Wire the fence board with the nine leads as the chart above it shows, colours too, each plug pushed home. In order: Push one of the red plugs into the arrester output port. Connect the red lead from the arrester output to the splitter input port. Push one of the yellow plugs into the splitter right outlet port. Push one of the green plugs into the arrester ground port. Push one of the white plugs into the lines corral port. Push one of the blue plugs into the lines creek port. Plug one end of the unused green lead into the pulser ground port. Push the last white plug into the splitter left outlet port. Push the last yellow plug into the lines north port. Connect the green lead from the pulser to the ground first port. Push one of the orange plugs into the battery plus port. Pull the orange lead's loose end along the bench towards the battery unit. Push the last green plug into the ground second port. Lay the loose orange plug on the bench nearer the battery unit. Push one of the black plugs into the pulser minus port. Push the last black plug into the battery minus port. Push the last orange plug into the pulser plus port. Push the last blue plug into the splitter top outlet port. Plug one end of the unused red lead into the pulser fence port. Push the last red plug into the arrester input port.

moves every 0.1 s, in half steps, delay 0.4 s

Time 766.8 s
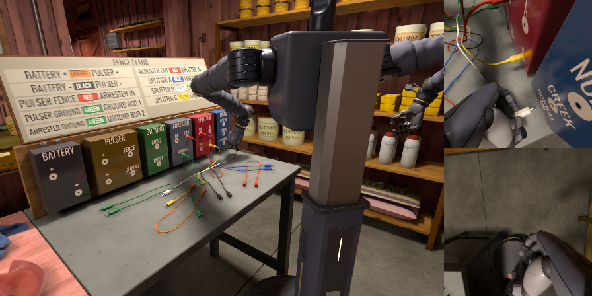C518 R684569519413549494547586518017t518524606i517569607m507544574r490540566l478539560e705482448 L510606581498579562556450566001t518466606i519444608m507455563r490457556l478458551e477519521

L488498510495500495500
L485498511495500493500
L488500510495500495500
L488500510
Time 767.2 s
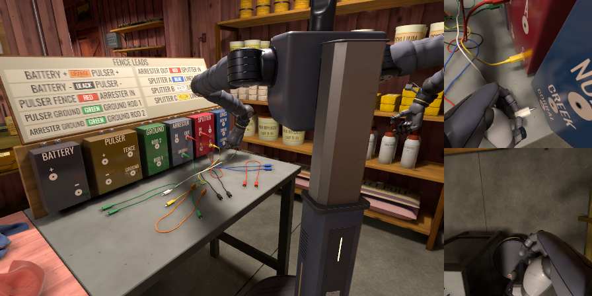C518 R684569519413549494547586518017t518524606i517569607m507544574r490540566l478539560e705482448 L510606581498578562556450566001t517466606i519444608m507455563r490457556l478458551e477519521

L492500509
hold
L492500507
hold
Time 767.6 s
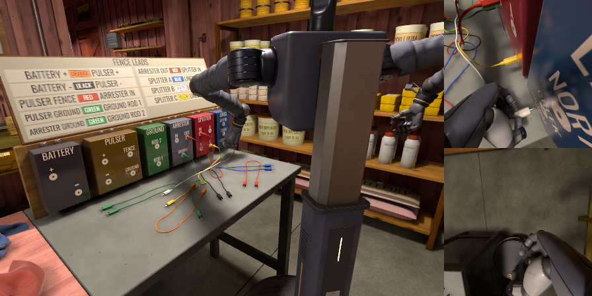C518 R684569519413549494547586518017t518524606i517569607m507544574r490540566l478539560e705482448 L507606583501581559554450568001t517466606i519444608m507455563r490457556l478458551e476519521

hold
L500498502504498503500
L507498495507496506500
L512500492505494505500
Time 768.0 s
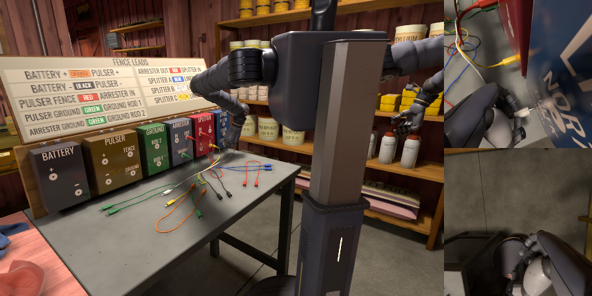C518 R684569519413549494547586519017t518524606i517569607m507544574r490540566l478539560e705482448 L507606583501581558554450568001t516466606i519444608m507455563r490457556l478458551e476519521

L515502489503496505500
L510500492503498505500
hold
L498500500500500500500
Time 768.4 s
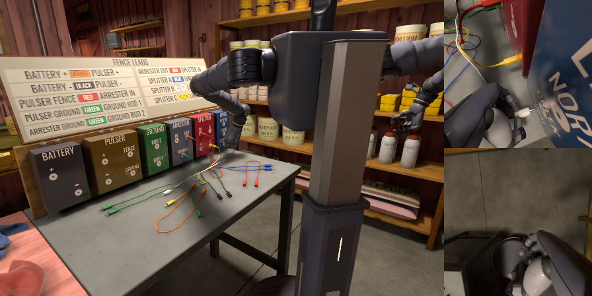C518 R684569519413549494547586519017t518524606i517569607m507544574r490540566l478539560e705482448 L507605583499580560554450568001t516466606i519444608m507455563r490457556l478458551e477519521

L498500500
hold
L497502504496496497500
L494506509493492492500
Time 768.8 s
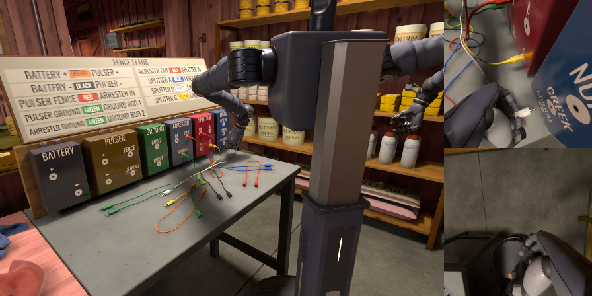C518 R684569519413549494547586518017t518524606i517569607m507544574r490540566l478539560e705482448 L509605581495578562554450568001t517466606i519444608m507455563r490457556l478458551e478519522

L491506512493492492500
L489504512495494495500
L490502510496498497500
L492502507
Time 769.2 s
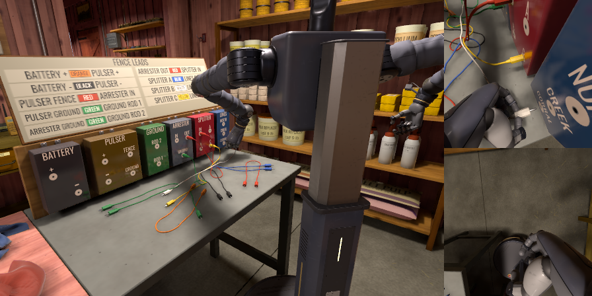C518 R684569519413549494547586518017t518524606i517569607m507544574r490540566l478539560e705482448 L509606581495579562554450568001t517466606i519444608m507455563r490457556l478458551e478519521

L493500505
L495500503
hold
hold
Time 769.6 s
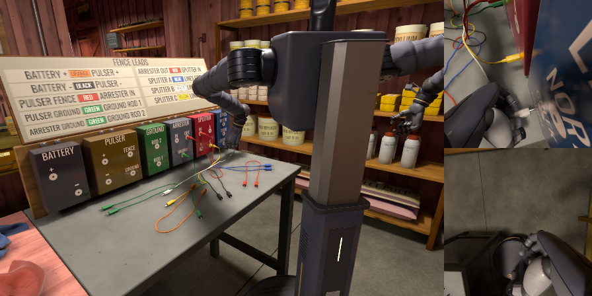C518 R684569519413549494547586518017t518524606i517569607m507544574r490540566l478539560e705482448 L507607584496582558548451573001t516466606i519444608m507455563r490457556l478458551e479521522

L495500505502498502500
L491500506503494505500
L486500507503488505500
L481500510501484504500
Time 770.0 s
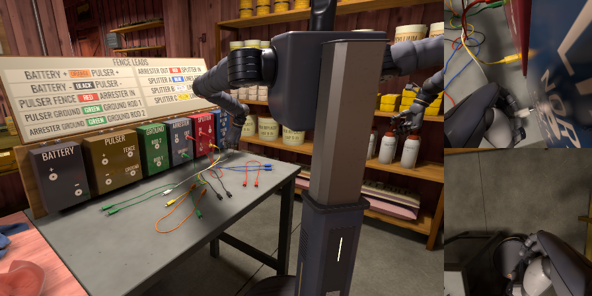C518 R684569519413549494547586518017t518524606i517569607m507544574r490540566l478539560e705482448 L507607584496582557548451573001t516466606i519444608m507455563r490457556l478458551e479521522

L479500514501480506500
L476498515503480507500t507480489
L472498519501484504500
L469498520500490502500
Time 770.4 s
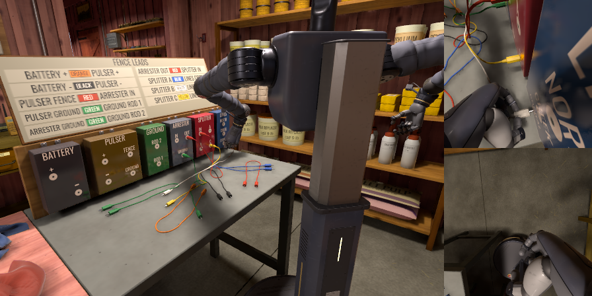C518 R684569519413549494547586519017t518524606i517569607m507544574r490540566l478539560e705482448 L506607584491581558546451574001t515466606i519444608m507455563r490457556l478458551e480521522

L472500519t507480488i505520487
hold
hold
hold
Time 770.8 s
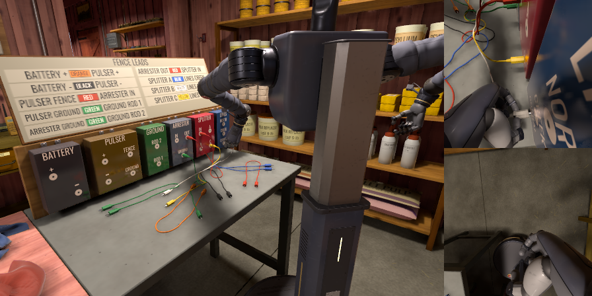C518 R685569519413549494547586519017t518524606i517569607m507544574r490540566l478539560e705482448 L505607585482580557538452579001t513465606i519444607m507455563r490457556l478458551e483522523

R489500502499512496500t500504500i501496500 L489502506i504519488
R480502500500524490500t499503499i500498499 L496502497t507487493i503513492m500500502r500501502l500501501
R472504496497532483500t500509497i501491497m500500497r500500498l501501498 L499504496t505499498i500499498m500501507r500501503l501501503
R467506493494540478500t500500499i500498500m499500500r500500501l501500500 L499500494500500498500t503508500i499488500r500502508l501502507
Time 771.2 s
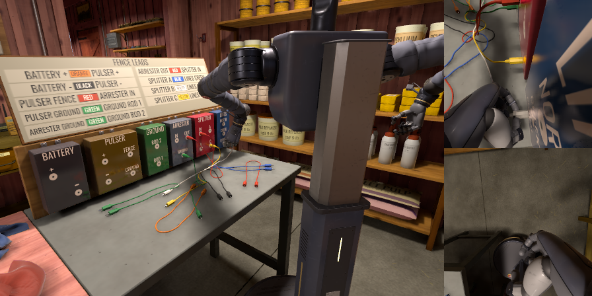C518 R685569519413549494547586519017t518524606i517569607m507544574r490540566l478539560e705482448 L504606586481580556536453580001t513465605i519444607m507455563r490457556l478458551e484522524

R465506491492548478500t501506498i501493498m500500498r500500498l500500498 L507486479502508498500t503510502i498487501m499500506r500501505l500501505
R463506490488552479500t500498502i499503502m500500502r500500501l500500501e485446523 L516466463505520495500t502511502i498487501m499500503
R459508489482552480500e494458540 L528444445508534491500t501505500i499495500m500500505r500500502l500500502
R461508492479552481500e500478547 L536432428508544489500t500501499i500499500e426444464
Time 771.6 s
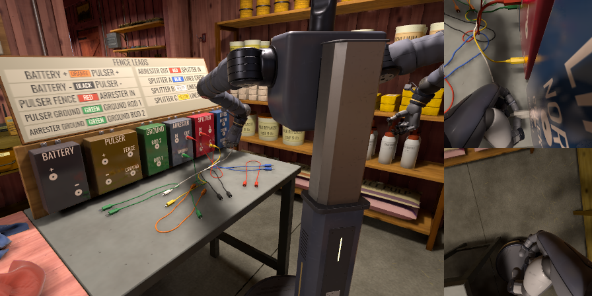C518 R680570519418557510557582507009t517530605i518564606m507544573r490540565l479539559e703478446 L504606586481580557536452580002t514466606i519442607m507456567r490458558l479459553e483522524

R463510492477554485500 L536424418509556486500i500502500r500500502e419444450
R462510494474556488500 L531424412510564482500r500500502l501500501e410446432
R462508494473558490500 L517436422511570478500t500499500
R461508492475562491500 L500452433507574475500
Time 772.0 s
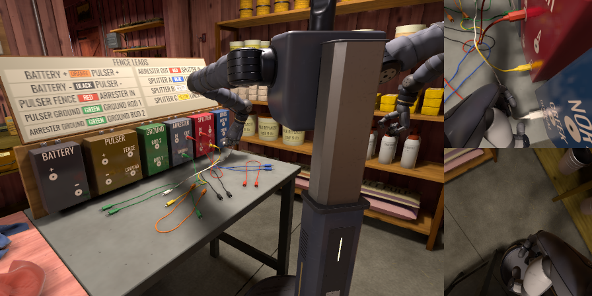C518 R673572518436571530567571476010t517529606i518565607m506544574r490540566l479539559e700467451 L509597576496578563548447570019t517477607i517429607m506457573r490459563l478460558e474516520

R461510492478566489500 L485466444503576474500
R460510494478568487500 L479474453501576476500
R462510496481570486500 L478478457499572475500
R464510496481570482500 L482476457497570477500
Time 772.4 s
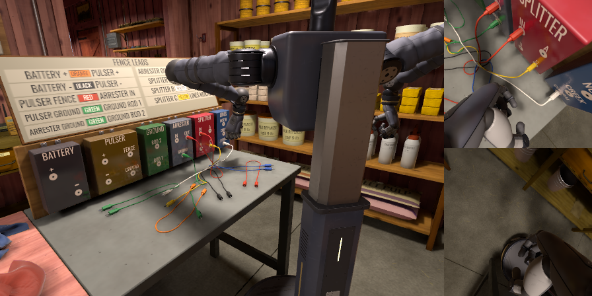C518 R665575517457582538554557438011t517529606i517566608m506544575r490540566l479539560e704470461 L516582559537571560566434536017t517476607i517431608m507456575r490459566l479461559e455505506

R464510495480572479500 L487472456496566479500
R464510495476574479500 L493470458494562480500
R464510496474576478500 L495474464493552486500
R462512498471576482500 L499480473496540489500
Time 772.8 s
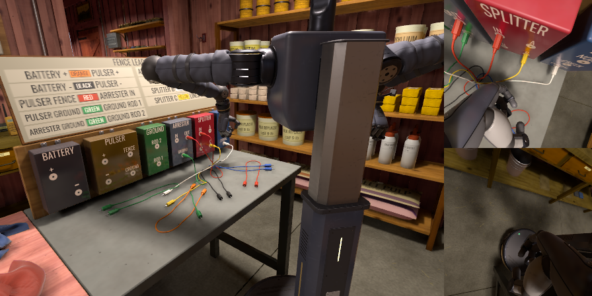C518 R658577515487591539519541411011t517529606i517566608m506544575r490540566l479539560e708483473 L513576547575560529562422500017t517475607i517431608m507456575r490459566l479461559e440502482

R462512496470574488500 L501488484497524493500
R464510495469570493500
R468508495472564496500e498516510 Le501490504
R472508496476558499500 L500500498
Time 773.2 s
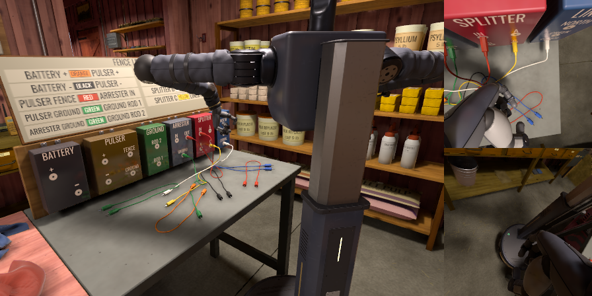C518 R652579514515596523479526406011t517529606i517566608m506544575r490540566l479539560e708504486 L512570538586551496550415482017t517475607i517431608m507456575r490459566l479461559e437501473

R478506497481546502500
R482506496487532505500
R490504498493518505500
hold
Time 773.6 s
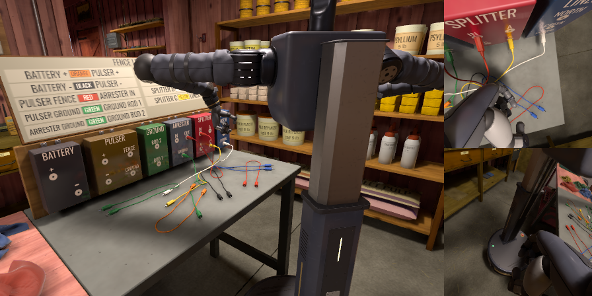C518 R644581512525596486431508428011t517529606i517566608m506544575r490540566l479539560e706514492 L512569535586548487545413478017t517475607i517431608m507456575r490459566l479461559e437501472

hold
hold
B500500503
B500500511
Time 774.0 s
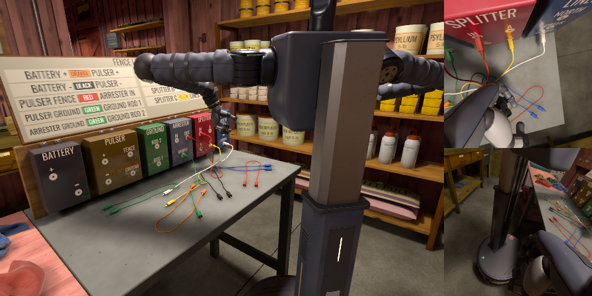C518 R640582511518594473417500444011t517529606i517566608m506544575r490540566l479539560e706514492 L512569535586548486545413478017t517475607i517431608m507456575r490459566l479461559e437500472

B500500521
B500500531
L496500499 B500500539
R498498502 B500500547
L498500498 B500500554
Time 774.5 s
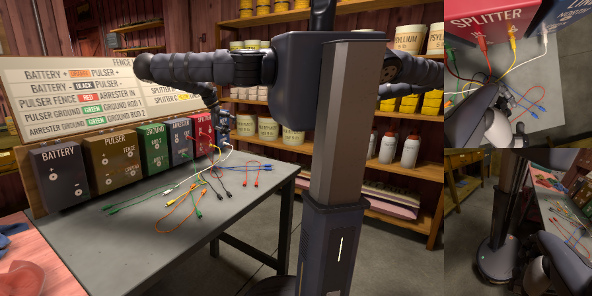C518 R640582511518595473418500443011t517529606i517566608m506544575r490540566l479539560e705514493 L511569535587548487545413479017t517475607i517431608m507456575r490459566l479461559e437500471

B500500561
B500500566
R498500500 B500500571
B500500575
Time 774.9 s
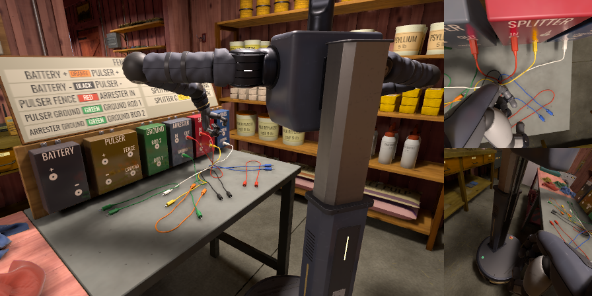C518 R630582520522595476426500433011t517529606i517566608m506544575r490540566l479539560e699514508 L499569525587548499548413485017t517475607i517431608m507456575r490459566l479461559e434500455

B500500579
B500500581
B500500582
B500500581
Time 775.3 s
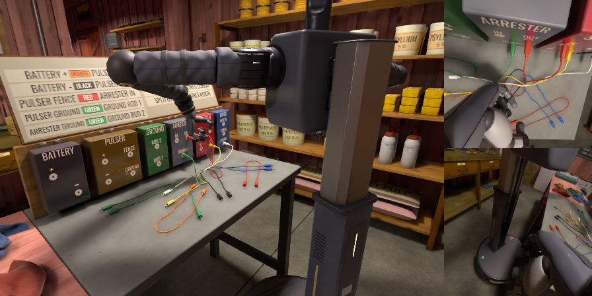C518 R613582529526595481442500419011t517529606i517566608m506544575r490540566l479539560e683514531 L483569508586548517550413495017t517475607i517431608m507456575r490459566l479461559e434500427

B500500580
B500500578
B500500574
B500500569
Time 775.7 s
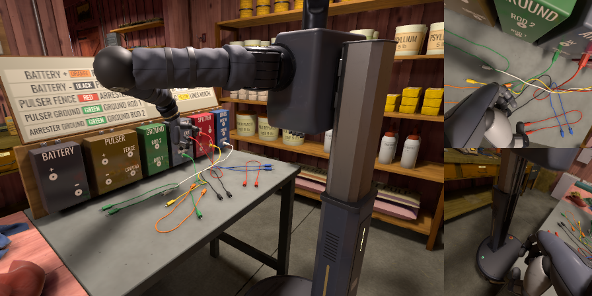C518 R590582536530595488463500407011t517529606i517566608m506544575r490540566l479539560e659514555 L470569483579548538549413507017t517475607i517431608m507456575r490459566l479461559e442500393

B500500564
B500500558
B500500551
R502500500 B500500543
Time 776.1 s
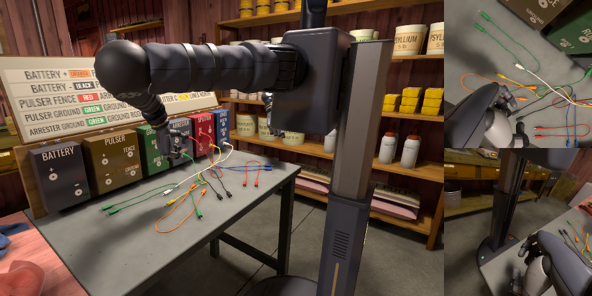C518 R568582537532595495486500401011t517529606i517566608m506544575r490540566l479539560e630514571 L464569458568548555546413519017t517475607i517431608m507456575r490459566l479461559e458500363

B500500535
B500500526
L500500502 B500500517
R502500502 L499500504
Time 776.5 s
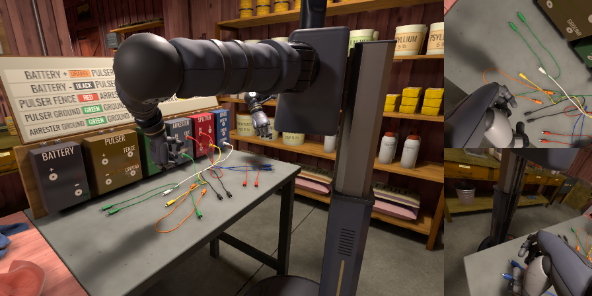C518 R554582535533595500501500400011t517529606i517566608m506544575r490540566l479539560e606514579 L463569441559548565543413525017t517475607i517431608m507456575r490459566l479461559e474500344

hold
hold
hold
R500500498
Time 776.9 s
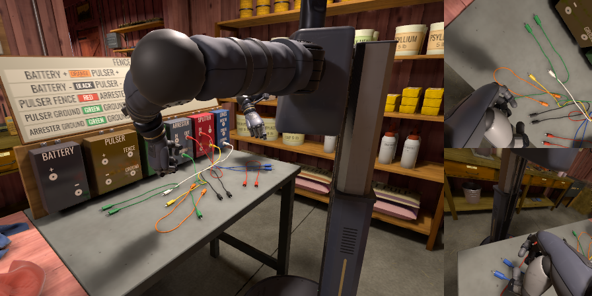C518 R546582532532595503509500400011t517529606i517566608m506544575r490540566l479539560e594514581 L463569431553548569541413529017t517475607i517431608m507456575r490459566l479461559e482500336

hold
hold
hold
R502520500
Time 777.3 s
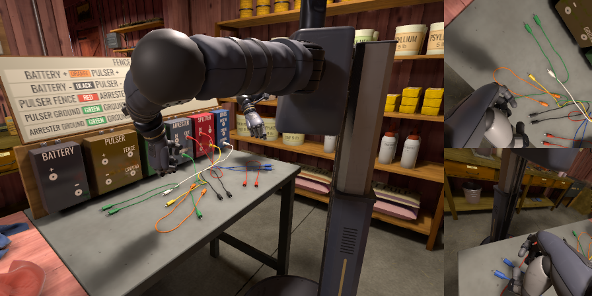C518 R546582533532595503509500400011t517529606i517566608m506544575r490540566l479539560e594514581 L463569432553548569541413529017t517475607i517431608m507456575r490459566l479461559e482500336

R502542498
R505564497500502500500
R505578497
R504582499500502500500
R502578498
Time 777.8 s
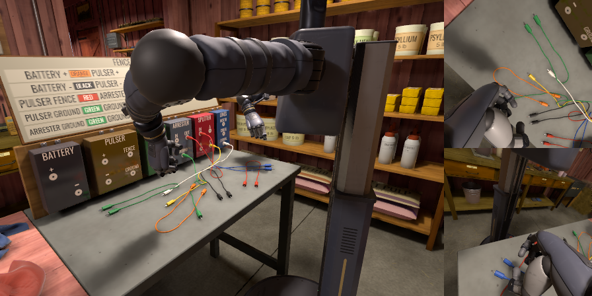C518 R546584533532595503509500400011t517529606i517566608m506544575r490540566l479539560e594514581 L463569432553548569541413529017t517475607i517431608m507456575r490459566l479461559e482500336

R500562500
R500544500
R500522500
hold
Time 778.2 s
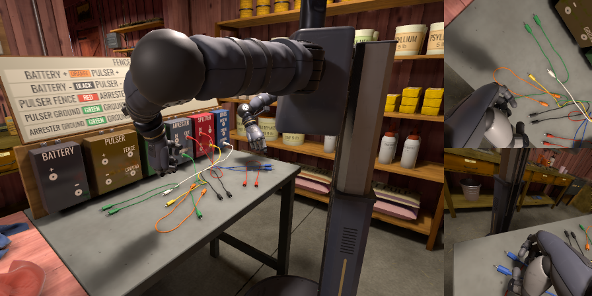C518 R547598532533594502508500400011t517529606i517566608m506544575r490540566l479539560e592522580 L463569432553548569541413529017t517475607i517431608m507456575r490459566l479461559e482500336

R500500500
R500500500
R502502500500500502500t500496500i500503500
R508510500501500506500
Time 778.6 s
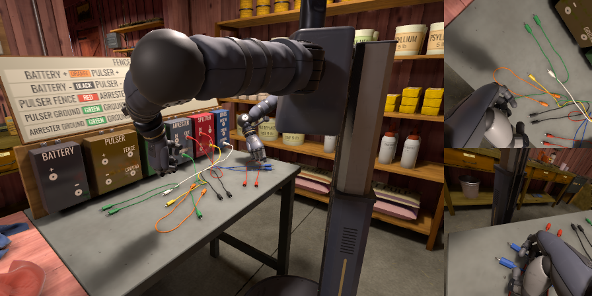C518 R547610532533594502508500400011t517529606i517566608m506544575r490540566l479539560e590528579 L463569432553548569541413529017t517475607i517431608m507456575r490459566l479461559e482500336

R515518499499502512500
R518524500499502514500
R516528499499502512500
R508526500
R502520500499500504500
